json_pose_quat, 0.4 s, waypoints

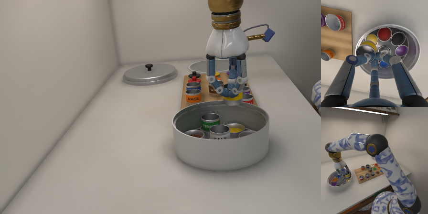R 492 280 119, -3 -9 -100, 33 94 -9, 0, tips 0 -9 146, 6 4 146, -7 4 145. Base. Camera 547 1025 388, 13 -92 -37, -99 -10 -10
{"arm": {"position": [0.492, 0.280, 0.119], "rotation": [0.007, -0.170, -0.984, 0.045], "gripper": 0.000, "thumb": [0.000, -0.009, 0.146], "index": [0.006, 0.004, 0.146], "middle": [-0.007, 0.004, 0.145]}, "base": [0.000, 0.000, 0.000]}

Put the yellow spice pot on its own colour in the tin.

{"arm": {"position": [0.492, 0.280, 0.108], "rotation": [0.008, -0.170, -0.984, 0.044], "thumb": [0.000, 0.004, 0.139], "index": [-0.003, -0.007, 0.139], "middle": [0.001, -0.004, 0.139]}}
